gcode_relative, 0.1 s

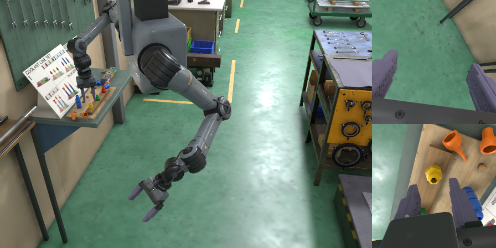R 256 -428 898, -1 0 -100, 100 -4 -1, 41. L 196 379 818, 66 -7 -74, 26 -91 32, 94. Base. Camera 367 1333 1791, -30 -79 -53, -93 36 -1

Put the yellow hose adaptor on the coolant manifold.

T1 G91 G1 X0.4 Y0.5 Z-12.7
